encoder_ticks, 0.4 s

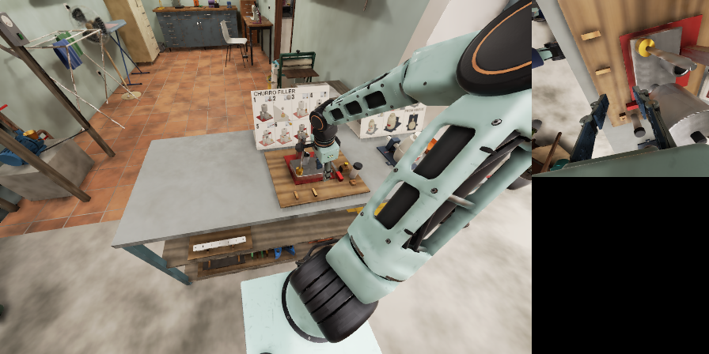R joints -112 -29 -121 120 -55 48 113, 437 -200 126, 10 -26 -96, 99 6 9, 53. Torso joints 342. Base. Camera -4 121 655, 64 -12 -75, -19 -98 0
768,1721,667,3419,1426,2593,3329,53,342,0,0,2048

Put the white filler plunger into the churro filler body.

826,1727,690,3476,1262,2586,2970,53,342,0,0,2048
